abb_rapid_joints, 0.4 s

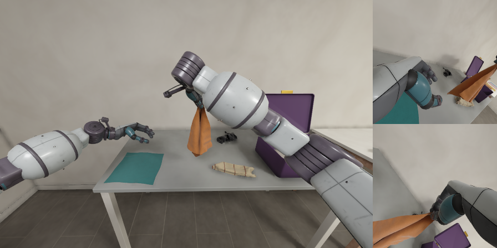R joints 110 21 -57 97 20 -103 30, 872 -64 1212, 35 -43 -83, 94 16 31, 0, tips 20 48 153, 29 61 154, 6 59 154. L joints 98 53 -68 78 134 -40 7, 884 208 1022, -11 -89 -45, -99 15 -6, 46, tips 22 -25 153, 30 -91 155, 6 -92 154. Torso joints 404. Base. Head 0 24. Camera 239 0 1389, 91 0 -41, 0 -100 0
T_ROB_R: MoveAbsJ [110.3,21.3,-56.6,97.4,19.8,-102.5,30.2], vmax, fine, tool0;
T_ROB_R: g_MoveTo 0.0;
T_ROB_R: Set_thumb [20.1,47.7,153.2];
T_ROB_R: Set_index [29.2,61.1,154.4];
T_ROB_R: Set_middle [5.9,58.9,153.6];
T_ROB_L: MoveAbsJ [97.5,52.7,-68.1,78.4,134.0,-39.7,7.0], vmax, fine, tool0;
T_ROB_L: g_MoveTo 46.5;
T_ROB_L: Set_thumb [21.6,-24.6,152.9];
T_ROB_L: Set_index [29.7,-91.3,154.6];
T_ROB_L: Set_middle [5.6,-91.7,154.4];
Set_torso [403.8];
Set_base [0.0,0.0,0.0];
Set_head [0.0,24.1];

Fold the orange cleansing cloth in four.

T_ROB_R: MoveAbsJ [111.3,20.6,-58.6,96.7,18.7,-103.4,28.6], vmax, fine, tool0;
T_ROB_R: Set_thumb [24.6,74.2,142.6];
T_ROB_R: Set_index [29.0,43.1,146.5];
T_ROB_R: Set_middle [6.8,52.6,150.7];
T_ROB_L: MoveAbsJ [92.2,52.7,-68.3,83.6,138.0,-25.3,11.1], vmax, fine, tool0;
T_ROB_L: g_MoveTo 46.8;
T_ROB_L: Set_thumb [21.4,-24.7,152.9];
T_ROB_L: Set_index [29.6,-91.6,154.6];
T_ROB_L: Set_middle [5.6,-91.8,154.4];
